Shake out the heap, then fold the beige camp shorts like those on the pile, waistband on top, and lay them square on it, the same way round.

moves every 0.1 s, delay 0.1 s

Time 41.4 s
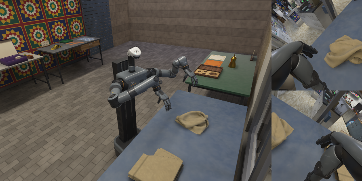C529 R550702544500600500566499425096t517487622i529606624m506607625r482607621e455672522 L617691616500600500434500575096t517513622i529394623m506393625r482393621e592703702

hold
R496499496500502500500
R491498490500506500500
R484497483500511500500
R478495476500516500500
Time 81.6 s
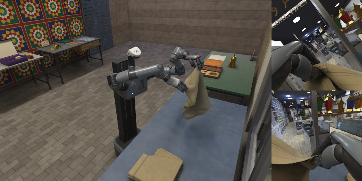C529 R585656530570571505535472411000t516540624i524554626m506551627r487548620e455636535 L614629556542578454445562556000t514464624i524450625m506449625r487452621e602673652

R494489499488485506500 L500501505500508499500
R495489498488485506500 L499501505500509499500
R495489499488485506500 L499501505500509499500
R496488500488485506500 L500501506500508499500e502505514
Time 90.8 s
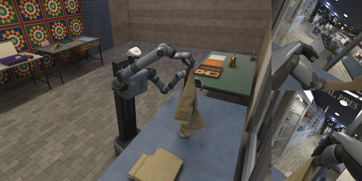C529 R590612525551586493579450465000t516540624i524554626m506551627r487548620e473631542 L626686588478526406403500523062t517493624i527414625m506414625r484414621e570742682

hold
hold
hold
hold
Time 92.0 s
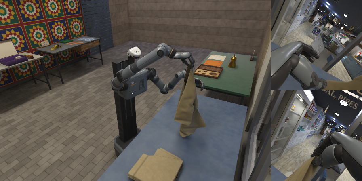C529 R590612525551586493579450465000t516540624i524554626m506551627r487548620e473631542 L626686588478526406403500523062t517493624i527414625m506414625r484414621e570742682

hold
hold
hold
hold
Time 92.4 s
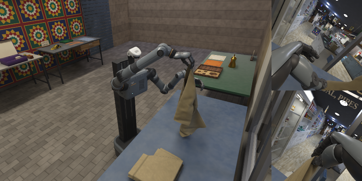C529 R590612525551586493579450465000t516540624i524554626m506551627r487548620e473631542 L626686588478526406403500523062t517493624i527414625m506414625r484414621e570742682

hold
hold
hold
hold
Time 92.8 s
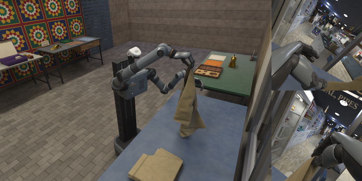C529 R590612525551586493579450465000t516540624i524554626m506551627r487548620e473631542 L626686588478526406403500523062t517493624i527414625m506414625r484414621e570742682

hold
hold
hold
hold
hold
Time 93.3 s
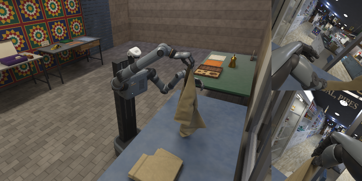C529 R590612525551586493579450465000t516540624i524554626m506551627r487548620e473631542 L626686588478526406403500523062t517493624i527414625m506414625r484414621e570742682

hold
hold
hold
hold
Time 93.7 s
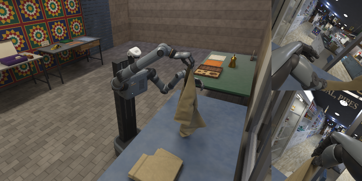C529 R590612525551586493579450465000t516540624i524554626m506551627r487548620e473631542 L626686588478526406403500523062t517493624i527414625m506414625r484414621e570742682

hold
hold
hold
Le501499504
hold
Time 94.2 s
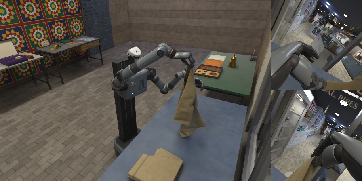C529 R590612525551586493579450465000t516540624i524554626m506551627r487548620e473632542 L626686588478526406403500523062t517493624i527414625m506414625r484414621e571742683

Re497496499 Le498498502
hold
Re495494496 Le494496502
R499500500e494493495 L499501500e492494503
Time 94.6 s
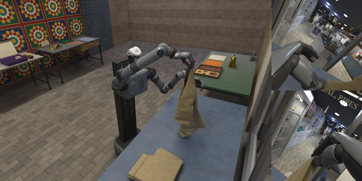C529 R590611525551586493579450465000t516540624i524554626m506551627r487548620e472630542 L626686588478526406403500523062t517493624i527414625m506414625r484414621e570741684

Re494491495 Le491493503
Re494492495 Le491493503
Re494491494 L500500501e491491504
Re493489494 Le490489504
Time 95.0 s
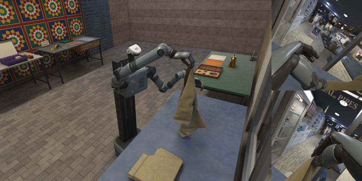C529 R590611525551586493579450466000t516540624i524554626m506551627r487548620e470627540 L626686587478526406403500523062t517493624i527414625m506414625r484414621e567738685

R500500500e493488494 Le488488504
Re493487494 Le488487504
Re493486494 Le488486504
Re492485494 Le487485504
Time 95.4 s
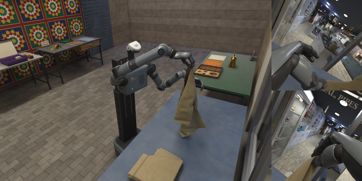C529 R590612525551586493579450466000t516540624i524554626m506551627r487548620e467622538 L626686588478526406403500523062t517493624i527414625m506414625r484414621e562733686

R499499500e493485494 Le487484504
Re493485494 Le488483504
Re494485495 Le488483504
R500499500e494484496 Le488483504
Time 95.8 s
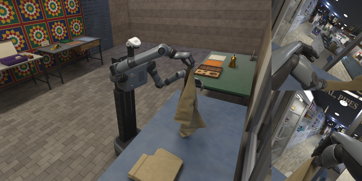C529 R590612525551586493579450466000t516540624i524554626m506551627r487548620e463614535 L626686588478526406403500523062t517493624i527414625m506414625r484414621e556724689

Re495484496 Le489482504
Re495484496 L500500501e490482504
Re495485496 L500501501e490482503
Re496484496 Le490482503
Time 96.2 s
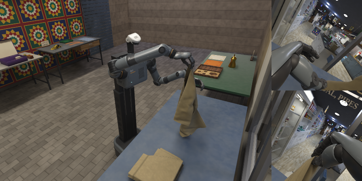C529 R590612525551586493579450466000t516540624i524554626m506551627r487548620e461609533 L626686588478526406403500523062t517493624i527414625m506414625r484414621e552718690

Re496484497 Le491481503
R500499500e497484497 Le492481503
Re497484497 Le493481503
Re497484497 Le493481503
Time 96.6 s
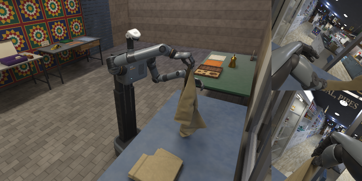C529 R590612525551586493579450466000t516540624i524554626m506551627r487548620e459600532 L626686588478526406403500523062t517493624i527414625m506414625r484414621e548708692

Re497484497 Le494480503
R499498500500501500500e498483497 Le494480503
Re498483498 Le495480502
R500499500e498484498 L500499501e495480502
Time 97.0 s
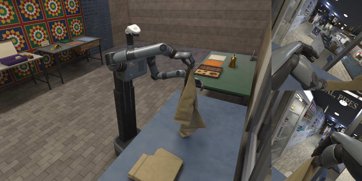C529 R590611525551586493579450465000t516540624i524554626m506551627r487548620e458595531 L626686587478526406403500523062t517493624i527414625m506414625r484414621e546702693

Re499486498 Le497482502
Re499488499 Le498486502
Re499491499 Le498489501
Re499493499 Le499491501
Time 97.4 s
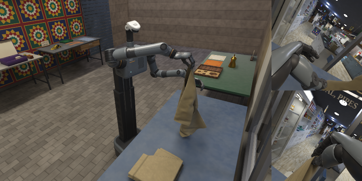C529 R590612525551586493579450465000t516540624i524554626m506551627r487548620e458588530 L626686588478526406403500523062t517493624i527414625m506414625r484414621e544693694

hold
R499498500e499495500 Le499495500
hold
hold
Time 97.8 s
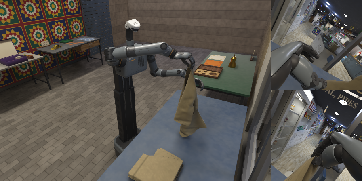C529 R590611525551586493579450466000t516540624i524554626m506551627r487548620e458586530 L626686588478526406403500523062t517493624i527414625m506414625r484414621e544691694

hold
hold
hold
hold
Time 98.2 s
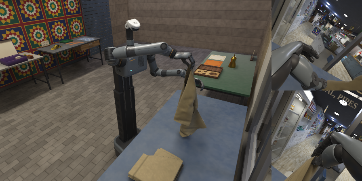C529 R590612525551586493579450466000t516540624i524554626m506551627r487548620e458586530 L626686588478526406403500523062t517493624i527414625m506414625r484414621e543691694

hold
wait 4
Re501509495
Re502518492
Re503521492
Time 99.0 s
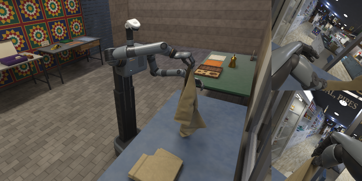C529 R590611525551586493579450466000t516540624i524554626m506551627r487548620e458587529 L626686588478526406403500523062t517493624i527414625m506414625r484414621e544691694

Re502523492
Re504522493
R499498502e504518495 L499499501
R499493504500503500500e504505499 L497498501
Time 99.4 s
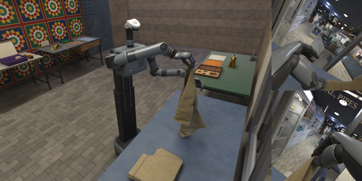C529 R590611525551586493579450465000t516540624i524554626m506551627r487548620e459598525 L626686588478526406403500523062t517493624i527414625m506414625r484414621e543691694

R500487506501507500500 L495498501500499500500
R500480508501511501500 L492498501500498500500
R500477510501513501500 L490497502500497500500
R501476510501514501500 L489497502500497500500
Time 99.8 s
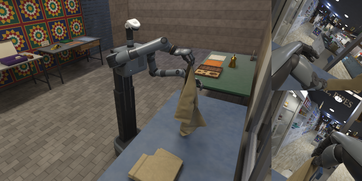C529 R590606527549586488575451456000t516540624i524554626m506551627r487548620e462595526 L624685588480526405402500521062t517493624i527414625m506414625r484414621e541691693

R501478509501514500500 L489497501500498500500
R501481508501514500500 L490497500500498500500
R501484508501514501500 L490497501500497500500
R501487508501514501500 L490497501e486501499
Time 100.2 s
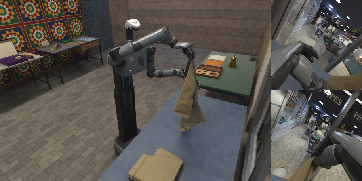C529 R591596531545587479563452438000t516540624i524554626m506551627r487548620e469585532 L619684589485526405401500516062t517493624i527414625m506414625r484414621e532693691

R501491508501514501500 L489497501500498500500e489500503
R502493508501515500500 L489497502500497500500e489500503
R502494508501514500500 L490497502e489500502
R501494507502514500500 L490497501500498500500e489499501
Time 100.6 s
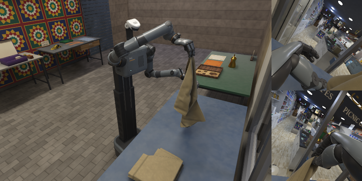C529 R592593533540587472550454427000t516540624i524554626m506551627r487548620e475581537 L616682589488526404401500513062t517493624i527414625m506414625r484414621e528693692

R501495506502514500500 L490497501500497500500e489499502
R501494507501514500500 L489497500e489499501
R502494507501514500500e518489521 L489497500500498500500e488499501
R502495507502514500500e517490521 L490497501500497500500e488499501
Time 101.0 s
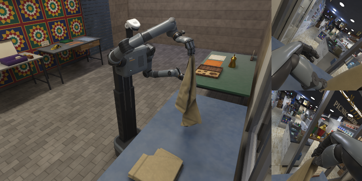C529 R592591536534588467534455417000t516540624i524554626m506551627r487548620e483577543 L611681589491526404400500509062t517493624i527414625m506414625r484414621e524693692

R502495507502514500500 L490497502500497500500e488499501
R502496506502514500500 L490497501500498500500e488498500
R502496506501514500500 L490497500500498500500e488498500
R502497505501514500500 L489498501500498500500e487498500
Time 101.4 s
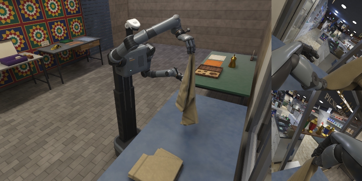C529 R593589538526589462513458410000t516540624i524554626m506551627r487548620e493573554 L607680590496526404400500504062t517493624i527414625m506414625r484414621e517692692

R502497505502514500500 L489497501499498500500e487498500
R502497505502514500500 L490497501499497500500e488498500
R502498506501514500500 L490497501500497500500e488498500
R502498505501513499500 L490497501500498500500e488497500
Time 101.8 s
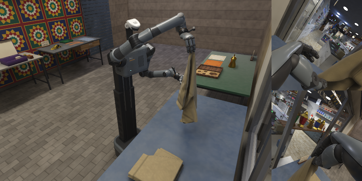C529 R594589540518590460494460408000t516540624i524554626m506551627r487548620e501574565 L603679591500526403400500500062t517493624i527414625m506414625r484414621e511691692

R502498504502513499500 L490497501500498500500e489497500
R501498503501510500500 L492498500e492497501
R500499502501507500500e511508516 L495499501500499500500e495498502
R500499501 L497499500e498499502
